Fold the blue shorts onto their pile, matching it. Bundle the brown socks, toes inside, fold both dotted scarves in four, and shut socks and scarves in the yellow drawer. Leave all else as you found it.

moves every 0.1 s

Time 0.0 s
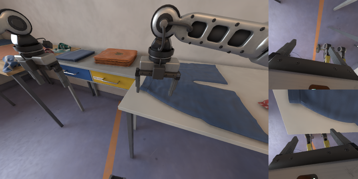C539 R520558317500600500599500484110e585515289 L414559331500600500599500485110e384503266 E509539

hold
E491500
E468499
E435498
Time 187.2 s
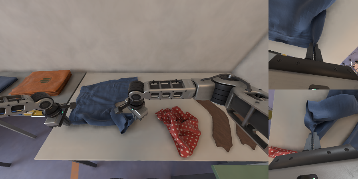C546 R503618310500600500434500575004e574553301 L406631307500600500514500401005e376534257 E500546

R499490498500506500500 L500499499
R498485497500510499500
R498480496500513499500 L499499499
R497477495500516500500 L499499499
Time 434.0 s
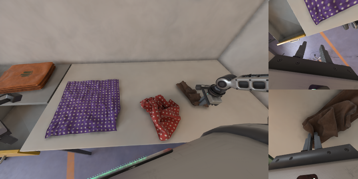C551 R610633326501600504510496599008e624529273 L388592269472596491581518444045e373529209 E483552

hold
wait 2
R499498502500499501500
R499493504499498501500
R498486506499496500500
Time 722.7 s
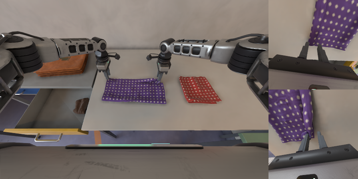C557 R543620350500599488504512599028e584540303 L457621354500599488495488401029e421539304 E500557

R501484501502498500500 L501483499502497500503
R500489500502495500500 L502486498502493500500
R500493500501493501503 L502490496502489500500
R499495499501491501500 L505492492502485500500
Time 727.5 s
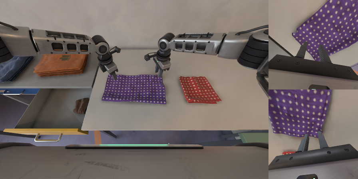C557 R540614353503600502470499595031e586535303 L468611346506600507558502419037e412530301 E500557

R503502509502508501503 L488503517501516503500
R503502509501509501500 L488504517501517503500
R503503508501509501500 L488505516501517503500e505500502
R503503508502508502500 L489506516501517502500
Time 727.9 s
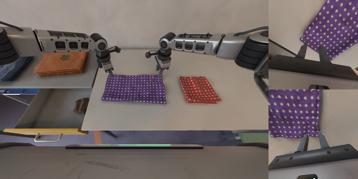C557 R542615357502600504482497598034e585537303 L463613353503600507537505407037e414531302 E500557

R503503508502508502500 L490506516501517502500
R504504508502509501500 L490507516501516503500
R502505508502509501500 L491507516501516503500
R502504507501507501503 L493506514501515502500
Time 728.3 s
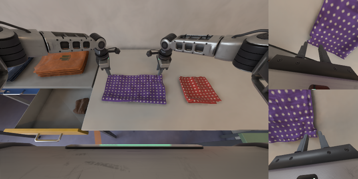C557 R543617361500600507495493600034e585538303 L459616360501600507512507401037e417534303 E500557

R502503505501506501500 L494506511501512502500
R502502503501505500500 L495504508501509502500
R501502502501503500500 L498503505501506501500
L499501502
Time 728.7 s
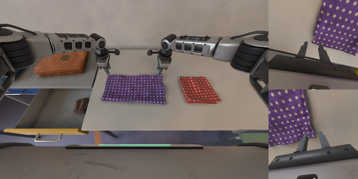C557 R544618362500600508503492600037e584539303 L457618364500600508498508400037e419536304 E500557

L499500501500501500500
hold
hold
R501503501 L501504500
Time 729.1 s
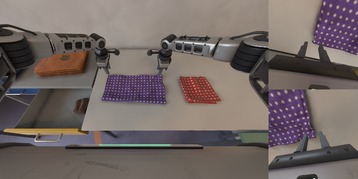C557 R544618362500600508503492600037e584539303 L457618364500600508497508400037e419536304 E500557

R503506501499500500500 L501507500
R504511500498500500500 L500511501499500500500
R505514500498499500500 L501513502498500500500
R507516501 L501516502498500500500
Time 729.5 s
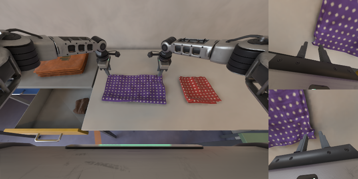C557 R545622362500600506502494600037e583542303 L457622364500600506497506400037e422539304 E500557

R507517501498499500500 L501518502498500500500
R506516500 L501517502
R505514500499500500500 L501514502499500500500
R504510500499500500500 L501510501
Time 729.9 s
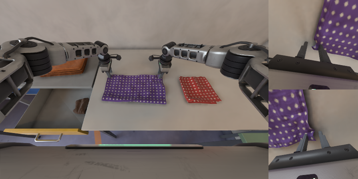C557 R548629363500600504501496600037e581546303 L457629365500600504497504400037e427544305 E500557

R503507501 L500506501499500500500
L500503501
hold
hold
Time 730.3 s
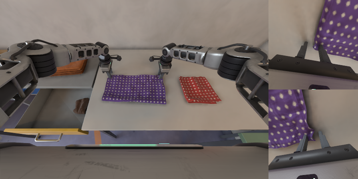C557 R549630363500600503501497600037e580547303 L458630366500600503497503400037e429546305 E500557

R500502500500500500494 L500503500500500500493
hold
hold
hold
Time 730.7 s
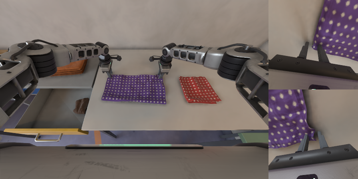C557 R548630363500600503501497600031e580547303 L457630366500600503497503400031e429546305 E500557

R501502500500500500495 L500502500501500500495
hold
R500502500500500500495 L500502500500500500495
hold
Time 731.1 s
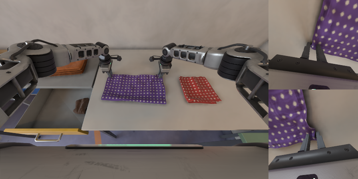C557 R548630363499600503501497600021e580547303 L458630366500600503497503400021e428546305 E500557

R500502501500500499493 L500502501500500500495
hold
hold
hold
L499501500
